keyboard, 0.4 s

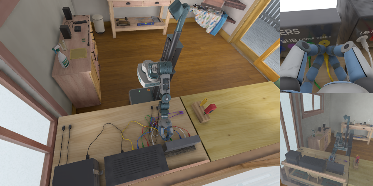R 270 1004 276, 9 53 -84, -74 60 30, 15, tips 0 -15 156, 12 0 155, 0 19 157, -19 0 157. Base. Camera 1083, 5 82 57, 100 -7 0

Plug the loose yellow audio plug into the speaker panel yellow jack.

> x15 thumb 0 1 0 middle 0 -2 -1 ring 1 0 -1
